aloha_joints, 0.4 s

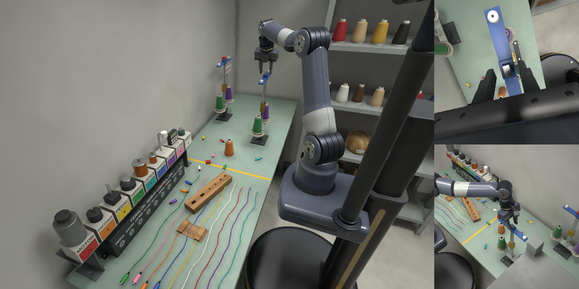R joints 50 34 51 -10 83 -141, 390 -454 435, 0 -26 -97, -100 -1 0, 39. Torso joints 517. Base. Camera 125 785 830, 34 -75 -57, -92 -40 -2
[0.877, 0.589, 0.895, -0.167, 1.454, -2.453, 0.36, 0.517, 0.000, 0.000, 0.000]

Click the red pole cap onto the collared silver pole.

[0.731, 0.536, 0.929, -0.175, 1.512, -2.364, 0.36, 0.517, 0.000, 0.000, 0.000]
